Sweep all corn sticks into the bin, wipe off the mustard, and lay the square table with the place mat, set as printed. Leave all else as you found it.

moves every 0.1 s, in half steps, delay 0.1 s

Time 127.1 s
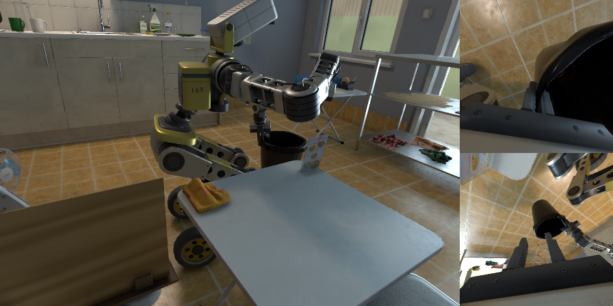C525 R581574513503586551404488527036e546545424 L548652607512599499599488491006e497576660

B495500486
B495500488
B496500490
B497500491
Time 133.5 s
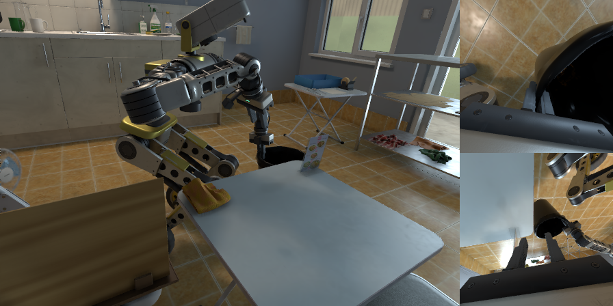C525 R526574467528586542431488571036e451545407 L545652564510599493581488442006e527576635

B494500486
B495500487
B496500488
B496500490
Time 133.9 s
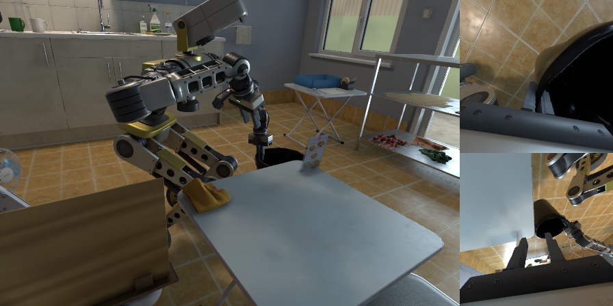C525 R520574464530586541434488574036e442545407 L543652560510599492578488439006e529576633

B497500492
B498500495
B499500497
B499500497
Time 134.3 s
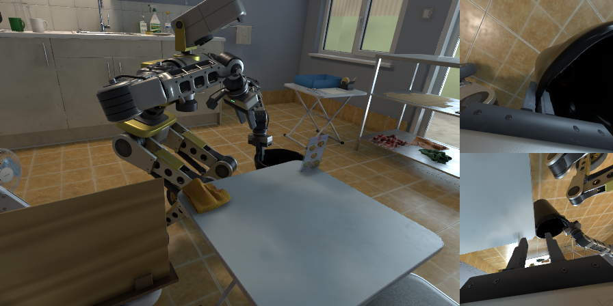C525 R517574463531586540436488576036e438545408 L543652558509599492577488437006e530576631

B497500491
B495500486
B495500488
hold
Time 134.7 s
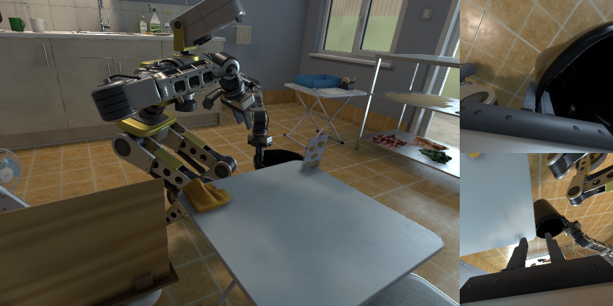C525 R514574461532586539438488577036e434545409 L542652556509599492575488435006e531576629

hold
hold
hold
L500498500
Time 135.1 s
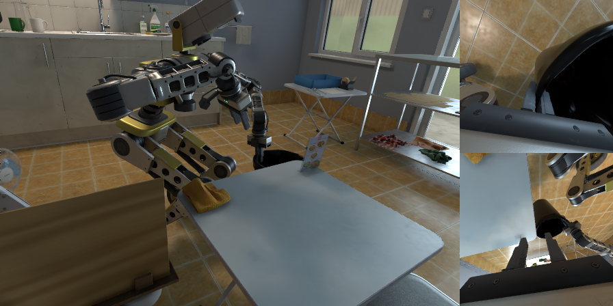C525 R513574461533586539438488578036e432545409 L542652555509599492574488434006e531577629

hold
hold
hold
hold
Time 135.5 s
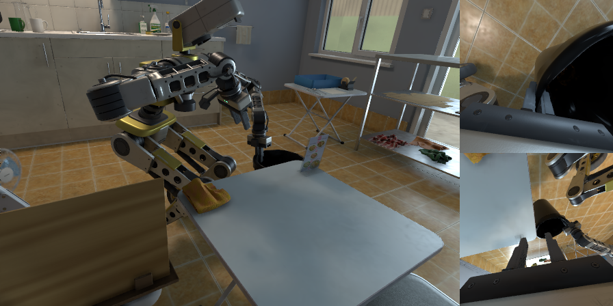C525 R513574461533586539438488578036e432545409 L541652556509599492574488434006e531576629

hold
hold
hold
hold
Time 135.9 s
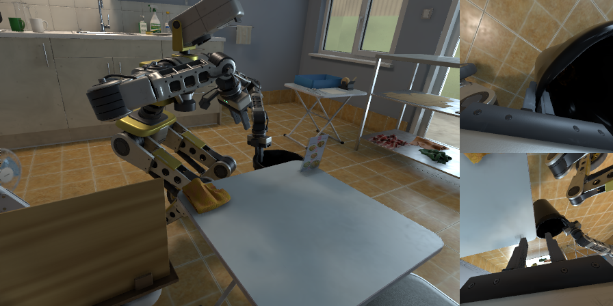C525 R513574461533586539438488578036e432545409 L541652556509599492574488434006e531576629

hold
L501502498
L500508496
L498518495499502497500
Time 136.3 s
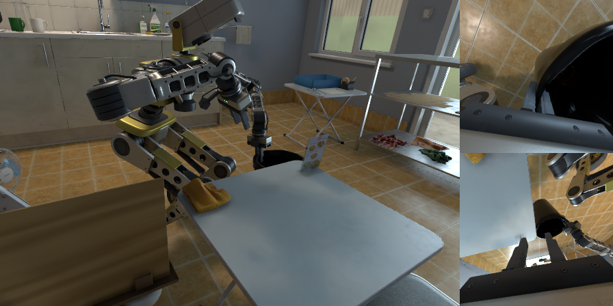C525 R513574461533586539438488578036e432545409 L542652555509599492574488434006e531577629

L499528493
L498540495498502499500
L501550494497504498500
L501564494
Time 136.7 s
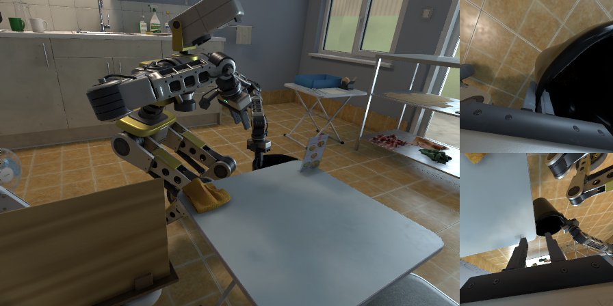C525 R513574461533586539438488578036e432545409 L541658554509599492574488433006e531580626

L501572494
L498576495498502499500
L499572493
L500566496499502497500
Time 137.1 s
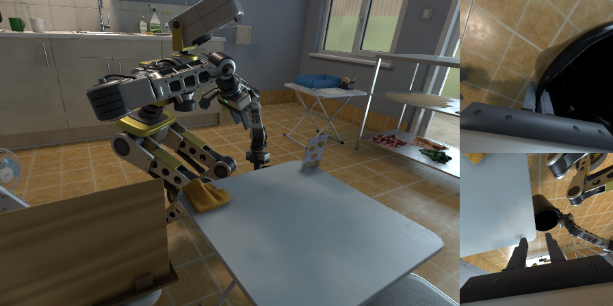C525 R513574461533586539438488578036e432545409 L541674553509599492572488432006e529587622

L499556497
L499544497
L502532497497502498500
L502520497
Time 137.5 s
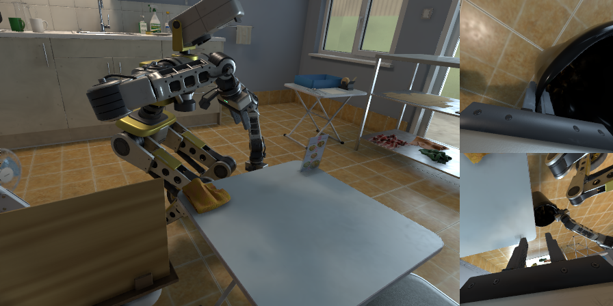C525 R513574461533586539438488578036e432545409 L541687552509599492572488431006e527593616

L501512498
L500506500
L500506500
L500506500
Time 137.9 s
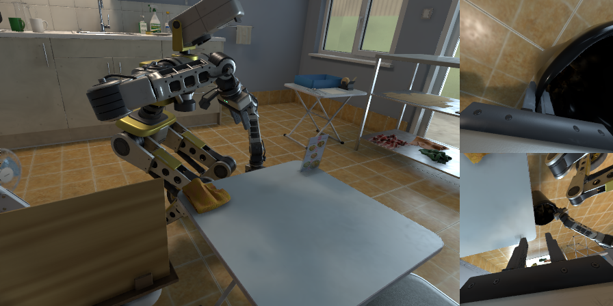C525 R513574461533586539438488578036e432545409 L541691552509599491571488431006e527594615

L503508499
L503508499
L500510500
L500508500
